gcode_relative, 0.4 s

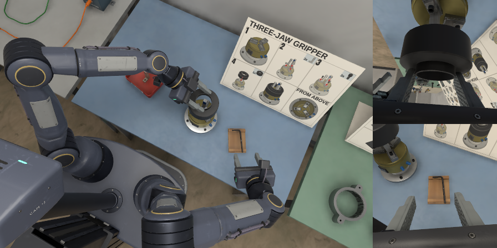R 318 -365 1052, 61 35 -71, 51 -86 1, 59. L 421 -151 1086, 7 -73 -68, 100 10 0, 59. Base. Camera 120 -241 1915, 23 12 -96, 46 -89 0

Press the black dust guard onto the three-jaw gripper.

T1 G91 G1 X-0.6 Y0.0 Z0.1
T2 G91 G1 X0.1 Y0.1 Z-15.2 A-0.1 B0.0 C-0.2 S49.2
